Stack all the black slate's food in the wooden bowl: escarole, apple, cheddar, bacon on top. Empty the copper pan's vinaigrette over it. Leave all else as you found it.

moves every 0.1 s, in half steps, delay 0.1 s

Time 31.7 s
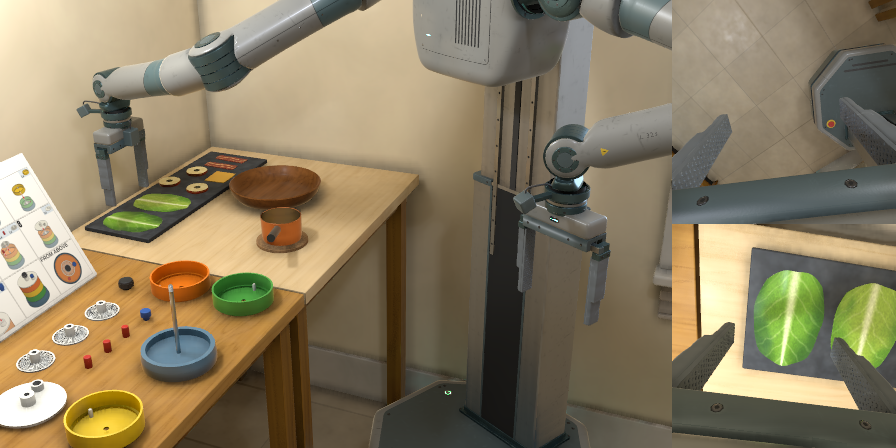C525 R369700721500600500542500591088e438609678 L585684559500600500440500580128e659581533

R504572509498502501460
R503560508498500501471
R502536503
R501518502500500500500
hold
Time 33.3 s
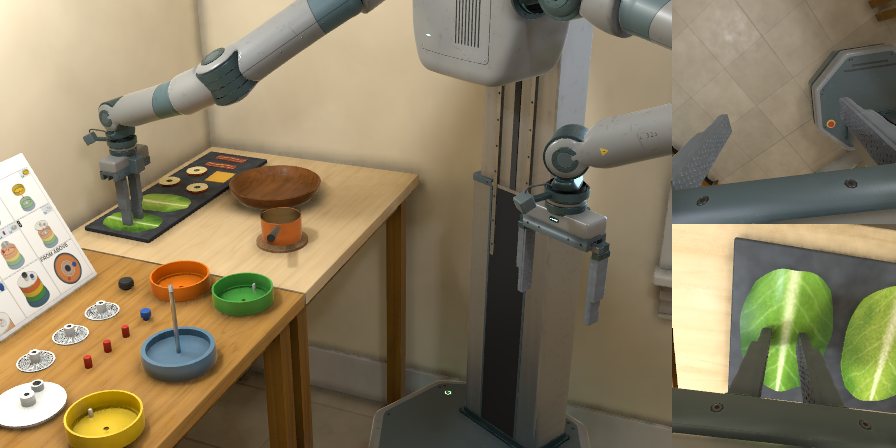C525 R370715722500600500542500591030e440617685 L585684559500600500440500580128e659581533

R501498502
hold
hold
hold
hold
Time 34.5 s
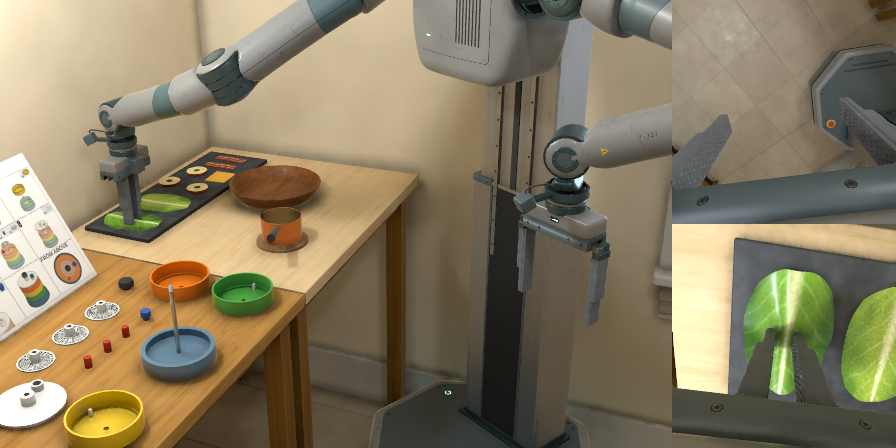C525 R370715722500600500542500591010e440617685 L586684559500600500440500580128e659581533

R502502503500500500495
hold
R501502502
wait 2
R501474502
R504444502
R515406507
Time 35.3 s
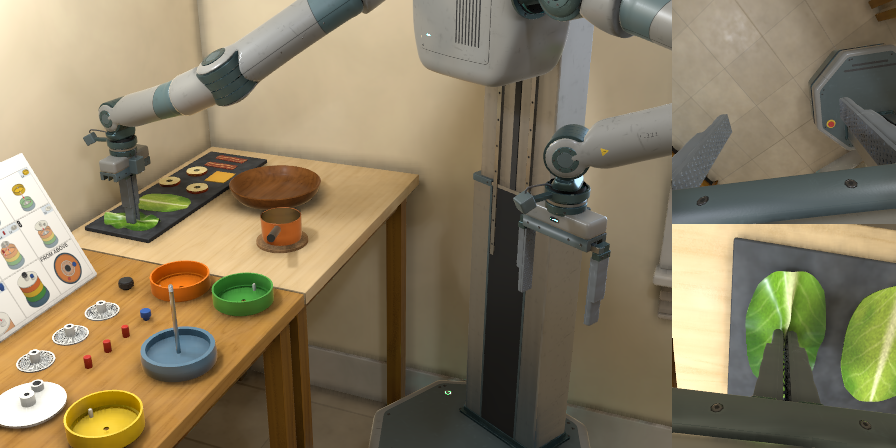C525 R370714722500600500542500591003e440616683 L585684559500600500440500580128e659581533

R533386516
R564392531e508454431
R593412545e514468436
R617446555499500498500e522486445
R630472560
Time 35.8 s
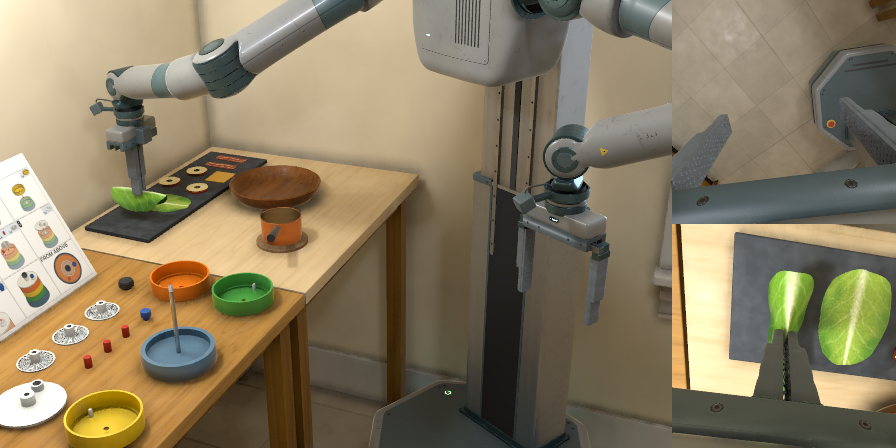C525 R379695726499600500542500591003e442608670 L585684559500600500440500580128e659581533

R637490565
R639498566
R641500567
R641500567
R639500566e520534503
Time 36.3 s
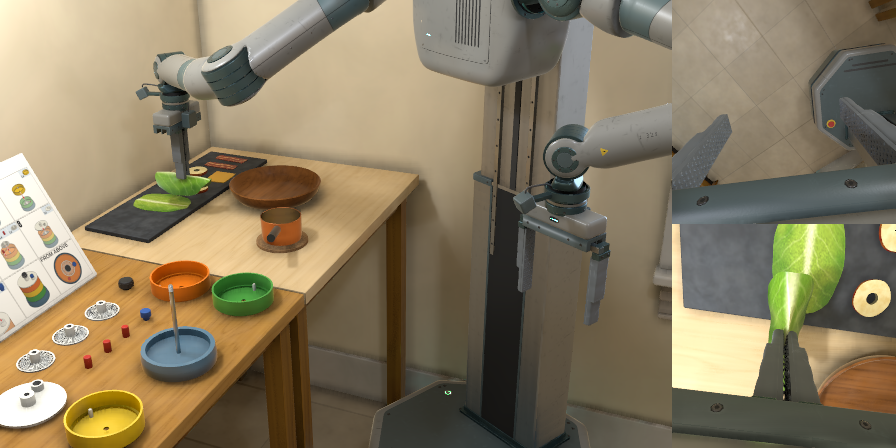C525 R406693738499600500542501591003e447614666 L585684559500600500440500580128e659581533

R639502566e517536510
R638502567
R638502567
R637506565
R633514563
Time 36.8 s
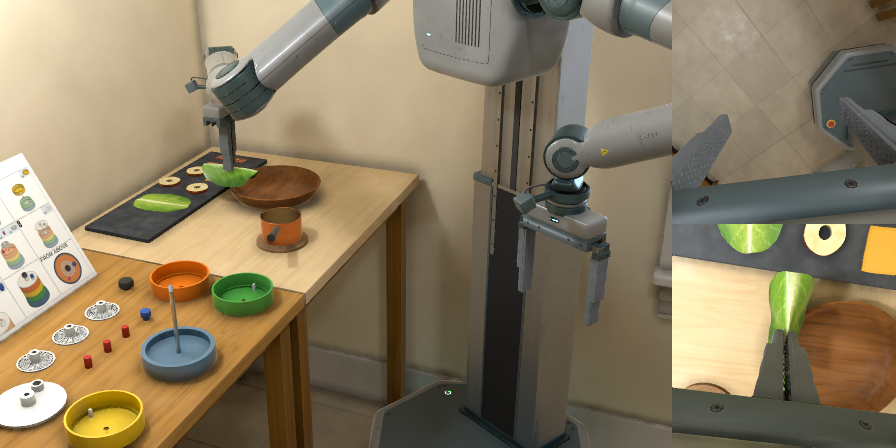C525 R433693751500600500542501591003e450622670 L586684559500600500440500580128e659581533

R614544554
R587574544
R553592526e533554523
R528594515e529542514
R509582506
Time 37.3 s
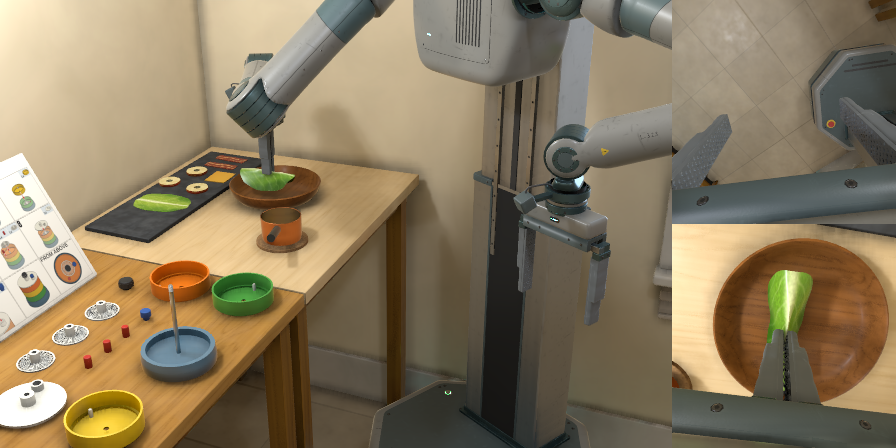C525 R451704759500600499542501591003e456634676 L586684559500600500440500580128e659581533

R504566502
R501544502
hold
hold
hold
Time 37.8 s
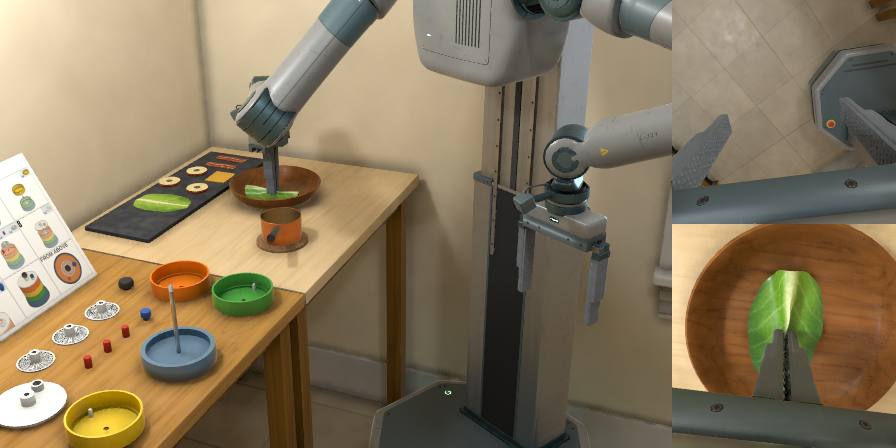C525 R452715760500600500542500591003e459637677 L585684559500600500440500580128e658581533

hold
R501500502500500500527
hold
hold
hold
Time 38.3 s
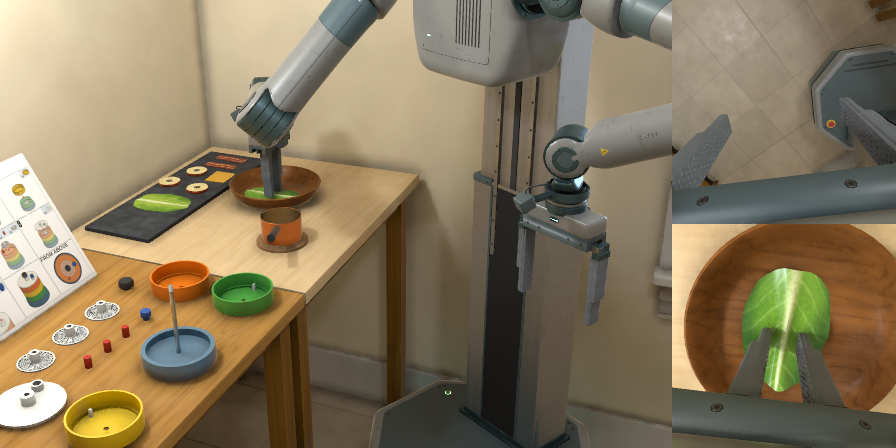C525 R452715760500600500542500591030e459637677 L585684559500600500440500580128e658581533

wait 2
R494474502
R486450500
R456428497
R427428490498498501500
R395444486498496501500
R375464483e455444495
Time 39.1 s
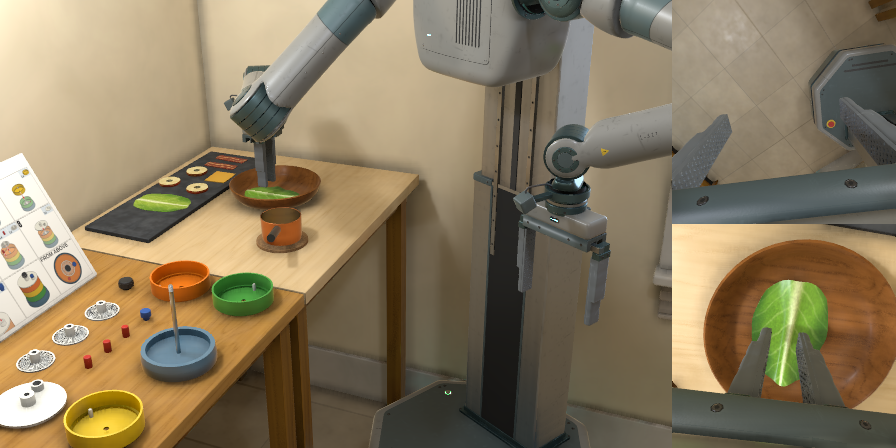C525 R445705759500600500542500591030e454630676 L586684559500600500440500580128e658581533

R364482481500496500500e458448500
R360490482500496500500
R358492483501496502500
R358494483501496502500
R358494483501496502500
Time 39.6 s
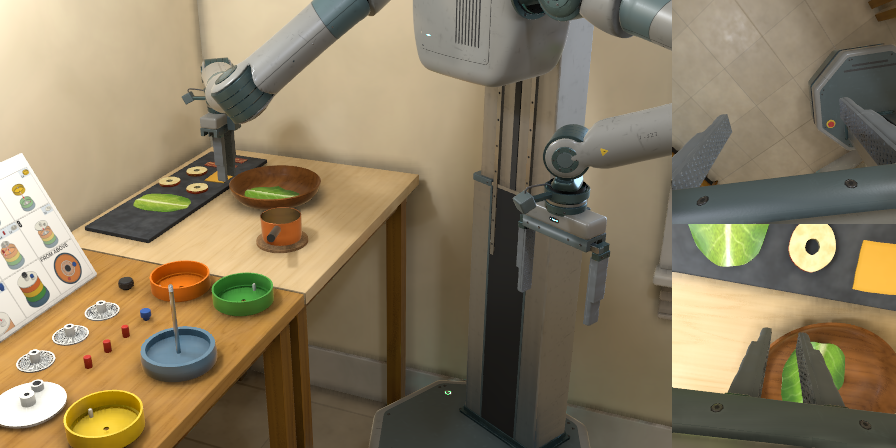C525 R418702755500600500540500592030e446622677 L585684559500600500440500580128e659581533

R360494482501494502500
R361494480
R370494482500496503500
R389494485500496503500e467472543
R416496488
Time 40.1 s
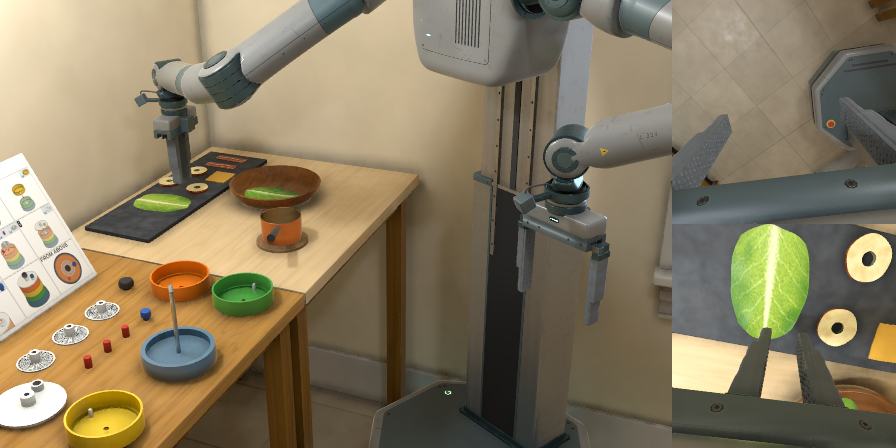C525 R391701751501600500537500593030e439616685 L585684559500600500440500580128e659581533

R448496495
R474498498
hold
hold
hold
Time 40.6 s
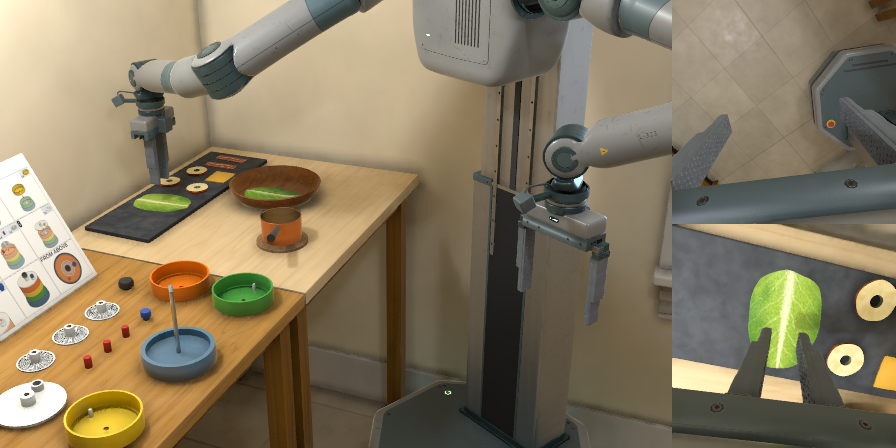C525 R382701750500600500536500593030e437614688 L585684559500600500440500580128e659581533

hold
R503524500
R503550500500498500500
R504570502
R502574503
R501562502498498501500
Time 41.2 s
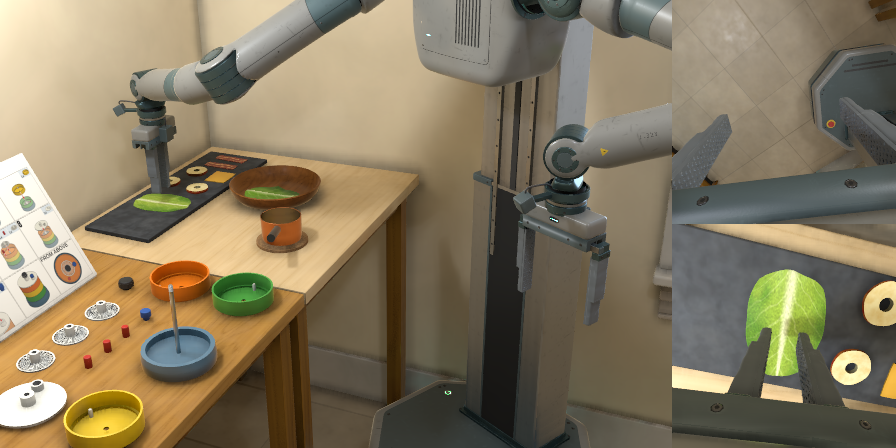C525 R382711750500600500535500594030e439619691 L585684559500600500440500580128e659581533

R501548502
R501528502
hold
hold
R502502499500500500490
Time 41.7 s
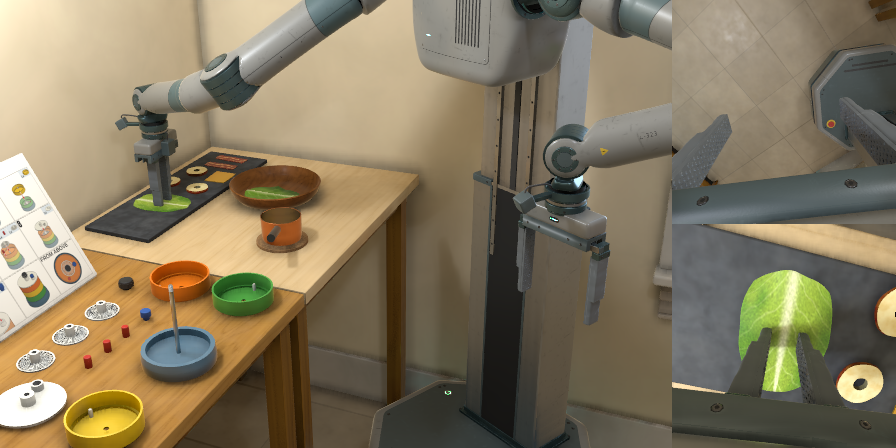C525 R383715750500600500534500594030e440622694 L585684559500600500440500580128e659581533

R500502500500500500490
R500502500500500500490
R500500500500500500490
R500500500500500500495
hold
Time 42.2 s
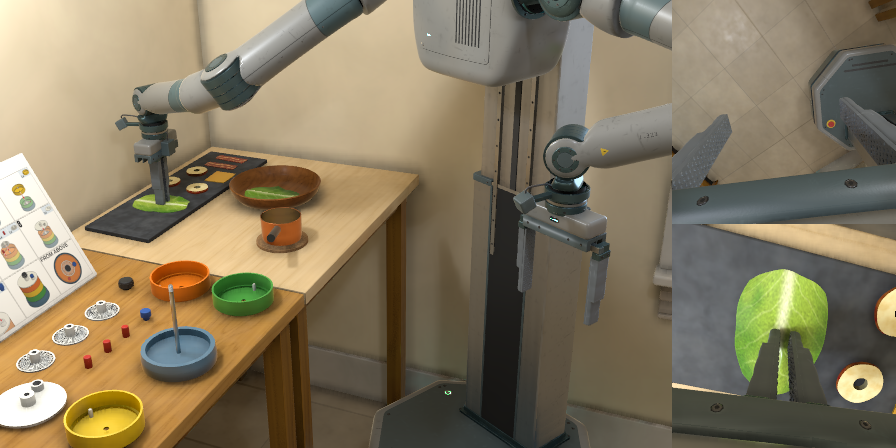C525 R382715750500600500535500594004e440622694 L585684559500600500440500580128e659581533

hold
R503502500498500501504
hold
hold
hold
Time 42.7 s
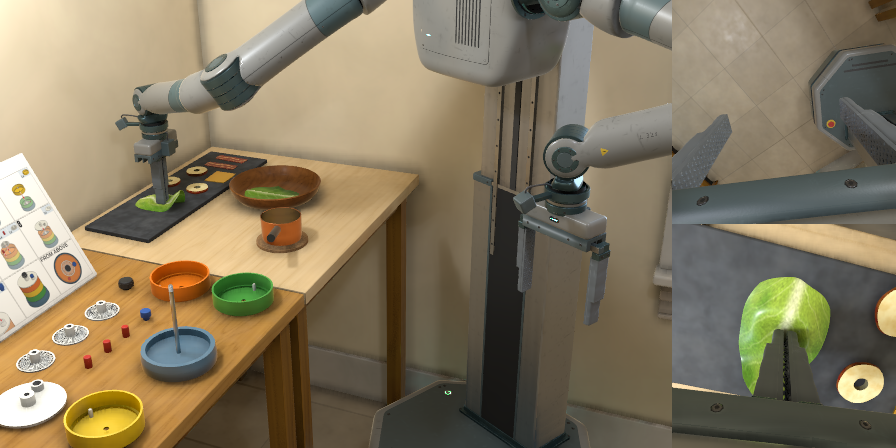C525 R382715750499600500535501594003e440622693 L585684559500600500440500580128e659581533

hold
hold
R501474502
R504446502e488470479
R513410505
R531390510
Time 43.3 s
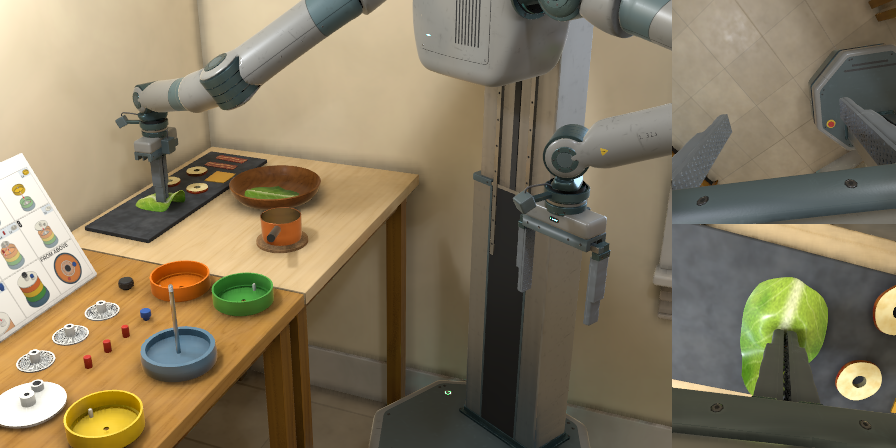C525 R383711750499600500534501594003e439619691 L585684559500600500440500580128e659581533

R563392517502502499500
R594410522
R618442529500504497500e514494454
R634468533499504498500e518506463
R642488534499506498500
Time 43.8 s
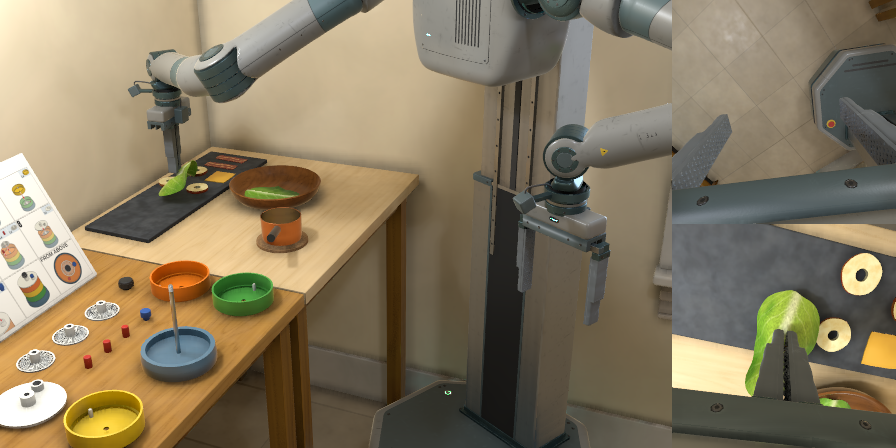C525 R397694754499600500536500593003e440615681 L585684559500600500440500580128e659581533

R645496535499506498500
R646500537
R646502537500506497500
R646502537
R645502535500506497500
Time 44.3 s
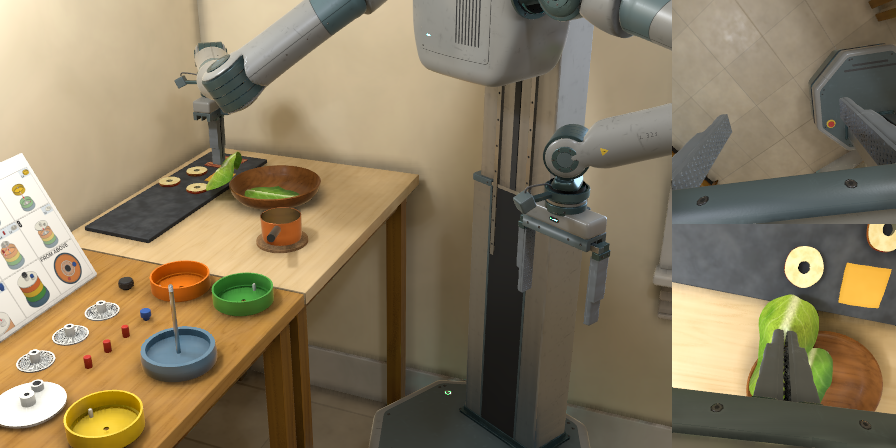C525 R425693760499600500539501592003e445621678 L585684559500600500440500580128e659581533

R643506536
R639518534499506498500
R616546528e532552524
R588576524e535552519
R552590515
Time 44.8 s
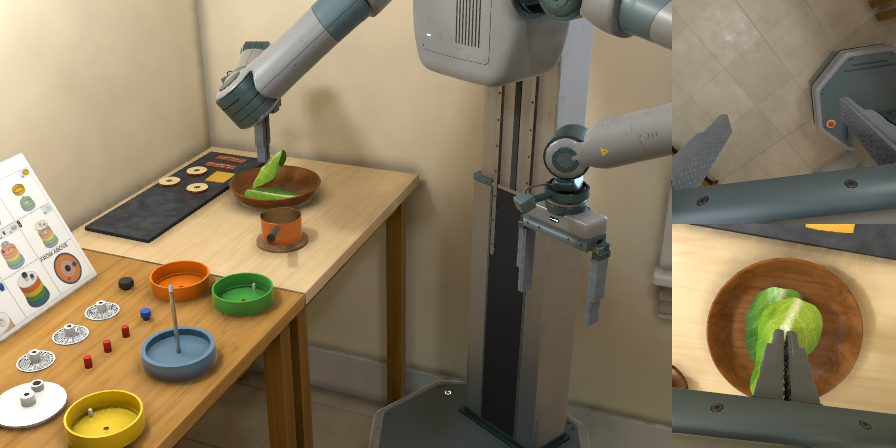C525 R451697766499600500542501591003e451631683 L586684559500600500440500580128e659581533

R525590507
R510578503
R504564502
R501542502
hold
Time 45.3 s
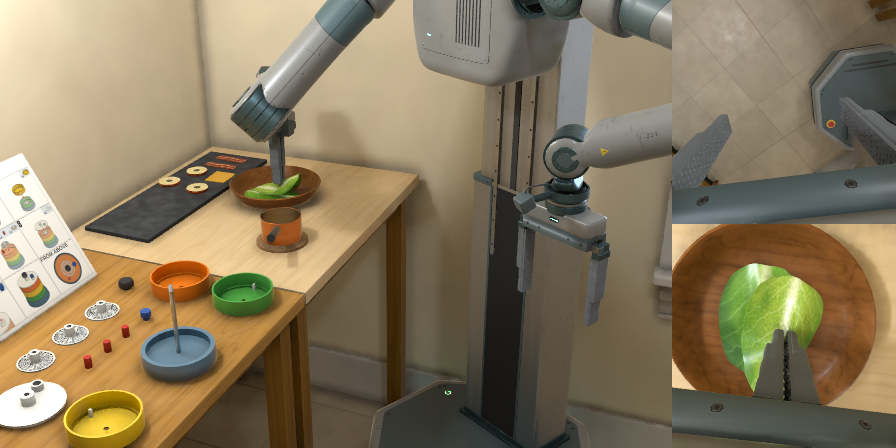C525 R455713767500600500542500591003e456638684 L585684559500600500440500580128e658581533

hold
R501504502
hold
hold
hold
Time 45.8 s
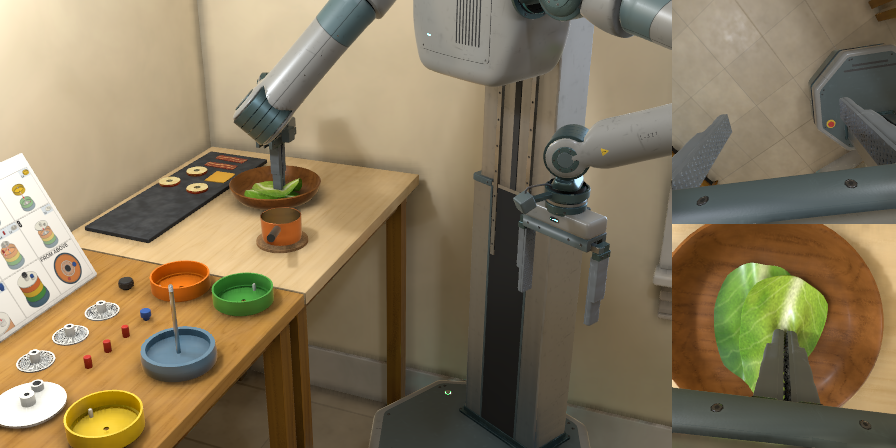C525 R455715767500600500542500591003e457638684 L586684559500600500440500580128e659581533

R500500503500500500527
hold
hold
hold
hold
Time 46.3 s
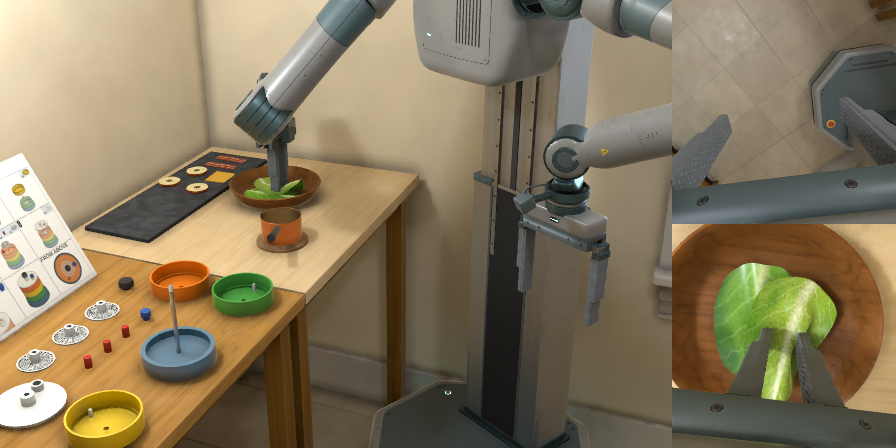C525 R455715767500600500542500591030e457638684 L585684559500600500440500580128e659581533

hold
R495474503
R485448506500500500506
R450430513
R416432520500500500511
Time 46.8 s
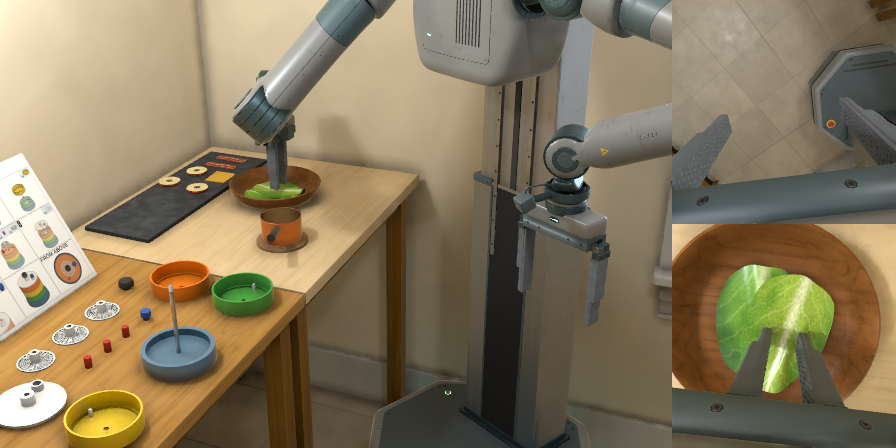C525 R454710768500600500542500591036e454636684 L585684559500600500440500580128e658581533

R382452524
R365474531500500500506e445452536
R355490531e448454544
R352496533500500500506
R351498535
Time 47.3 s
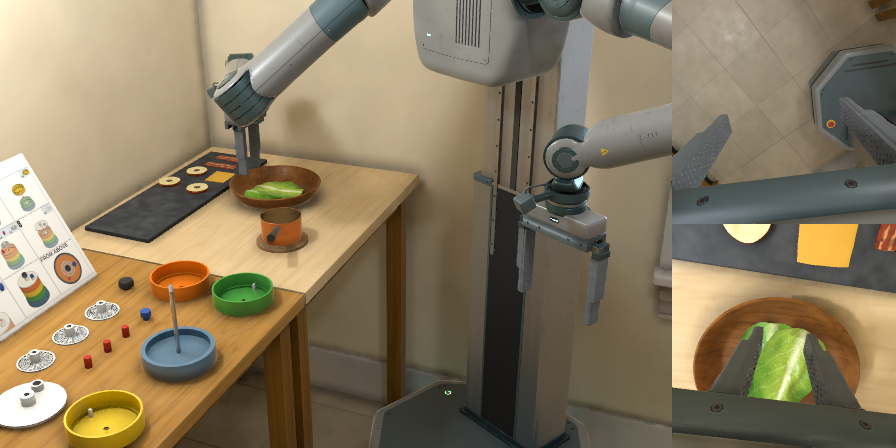C525 R431703772500600500542500591055e444626691 L585684559500600500440500580128e659581533

R352500533500500503506
R352500533
R353500531500500503506
R355500531
R362498529501498502503
